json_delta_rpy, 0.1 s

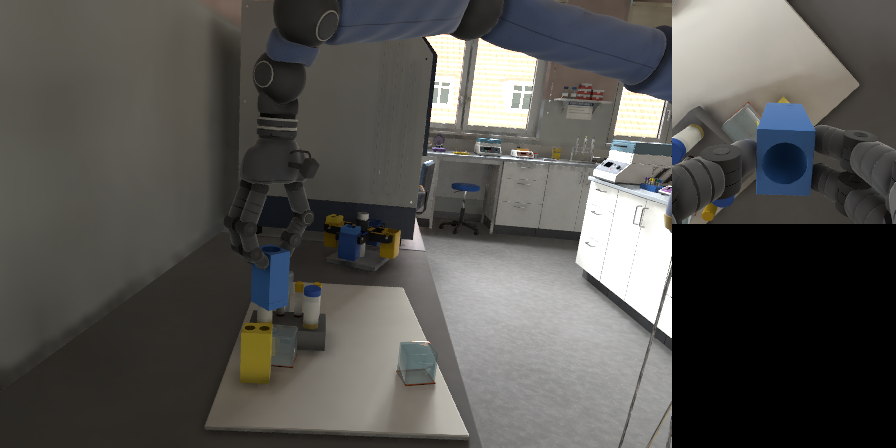R 978 68 241, 1 0 -100, 75 66 1, 33, tips 0 -28 176, 15 27 178, -15 28 178. Base. Camera 922 786 463, -6 -97 -24, -100 4 7

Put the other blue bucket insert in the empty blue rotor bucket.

{"arm": {"position": {"x": -6.5, "y": -18.9, "z": 7.9}, "grip": 0.12}}
